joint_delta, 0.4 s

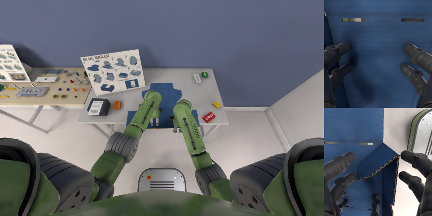R joints -17 -24 47 83 40 -121 -124, 433 -99 66, 14 1 -99, -99 -3 -14, 66, tips 18 -41 146, 18 42 147, -18 42 146, -18 -44 147. L joints -19 -6 64 26 32 -101 -129, 498 50 17, 0 0 -100, 100 1 0, 77, tips 18 46 147, 18 -46 147, -18 -48 147, -18 46 147. Torso joints 773. Base. Head 0 58. Camera 96 0 805, 53 0 -85, 0 -100 0

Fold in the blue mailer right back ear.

R545513591453604385594501t500501500i500500500m500499500r500502500 L500507479498491520490484t500500500i500510500m500501500r500510500 T499 B500500500 E499500
